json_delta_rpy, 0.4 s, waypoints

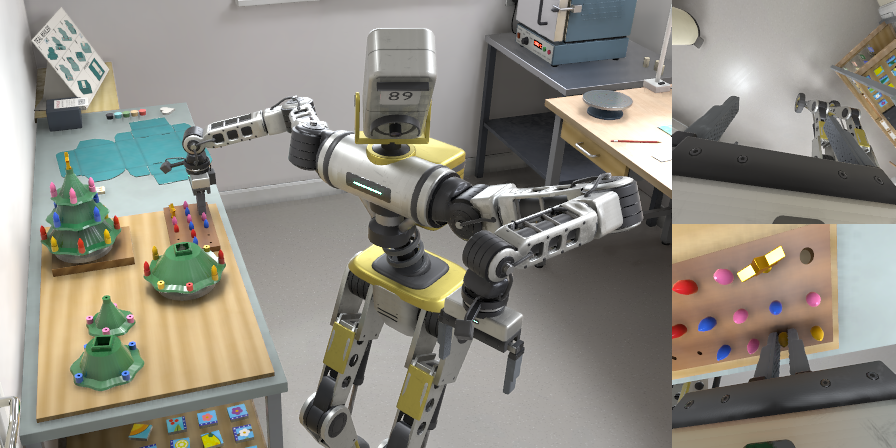R 46 -652 843, -1 0 -100, -52 -86 0, 12. L 359 435 1105, 0 0 -100, 0 -100 0, 110. Base. Camera 1221 917 1942, -64 -58 -51, -67 74 0

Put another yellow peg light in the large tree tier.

{"right": {"position": {"x": 2.3, "y": 2.6, "z": 19.4}, "grip": 0.00}}
